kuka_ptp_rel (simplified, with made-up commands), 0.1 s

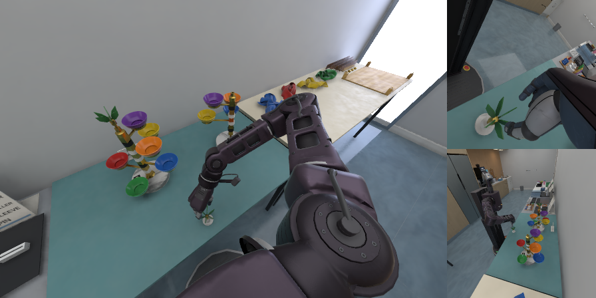R joints 85 55 -119 126 100 -39 -56, 297 -98 126, 0 0 -100, -37 93 0, 24, tips 12 14 104, 12 65 105, 5 37 63, -8 34 56, -18 33 50. Torso joints 682. Base. Head -36 49. Camera 114 -48 660, 53 -38 -76, -58 -81 0

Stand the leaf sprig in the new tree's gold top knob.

PTP_REL {A1 -0.70, A2 -0.28, A3 -0.05, A4 -0.61, A5 0.13, A6 0.12, A7 -1.10}
GRIP(20.2)
SET_thumb({thumb_x 0.2, thumb_y 4.3, thumb_z 0.0})
SET_index({index_x 0.1, index_y -4.2, index_z 0.0})
